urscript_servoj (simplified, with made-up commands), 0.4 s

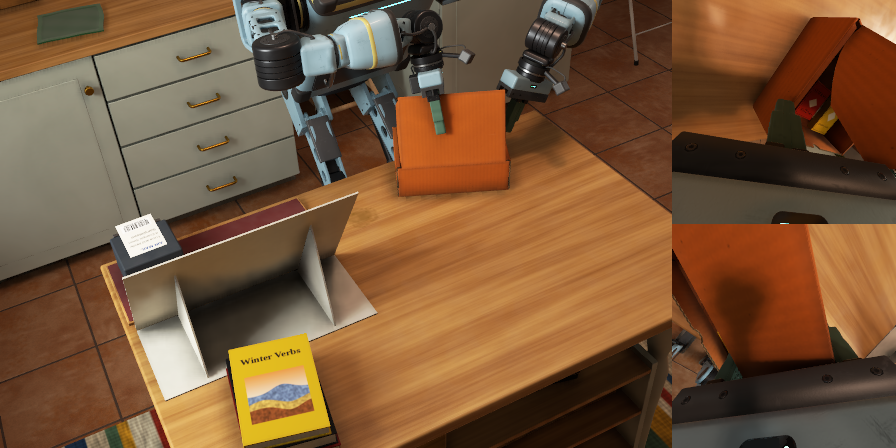R joints 133 21 -92 112 77 -89 31, 496 -37 149, 38 -1 -93, 81 -48 34, 71. L joints 120 47 -90 108 100 -66 58, 506 130 88, 2 -44 -90, 0 -90 44, 0. Torso joints 311. Base. Camera 1814 -822 1163, -71 28 -64, 43 90 -9
right: servoj([2.3199, 0.3663, -1.6068, 1.9634, 1.3410, -1.5547, 0.5366])
right: rq_move(91)
left: servoj([2.0973, 0.8177, -1.5623, 1.8798, 1.7444, -1.1496, 1.0185])
left: rq_move(255)
set_torso([0.311])
set_base([0.000, 0.000, 0.0000])

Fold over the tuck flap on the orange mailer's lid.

right: servoj([2.2229, 0.3739, -1.5918, 1.8174, 1.5190, -1.5496, 0.3893])
right: rq_move(55)
left: servoj([2.0933, 0.7981, -1.5728, 1.8572, 1.7469, -1.1652, 1.0163])
set_torso([0.310])
set_base([0.000, 0.000, -0.0004])
